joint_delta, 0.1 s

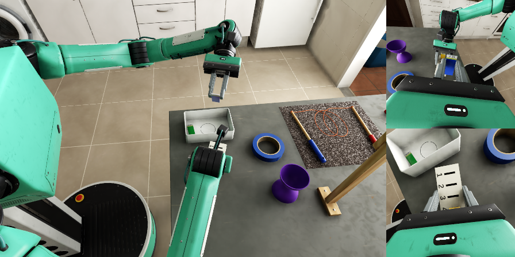R joints 50 38 -53 110 -115 75 -2, 594 -91 853, 28 48 -83, 86 -50 0, 58. L joints 70 21 -49 70 -57 94 -67, 632 27 1033, -45 -78 -43, -87 49 1, 24. Torso joints 555. Camera 440 -457 1507, 14 61 -78, 96 -26 -3

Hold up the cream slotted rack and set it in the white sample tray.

R510507533523525486508488 L501493497500497494504490
